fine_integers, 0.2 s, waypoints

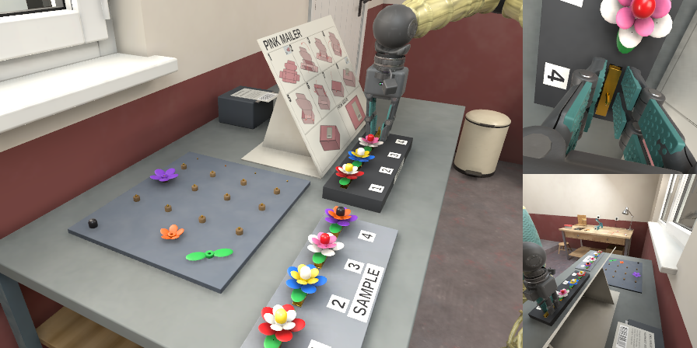R 459 -378 47, 0 0 -100, 95 -31 0, 20. Base. Camera 594 530 404, 13 -87 -48, -99 -16 1
45887,-37827,4684,-25470,-18390,-68,1966,0,0,0

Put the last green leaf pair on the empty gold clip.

45887,-37827,6184,-25517,-18357,-78,1968,73,3,-6
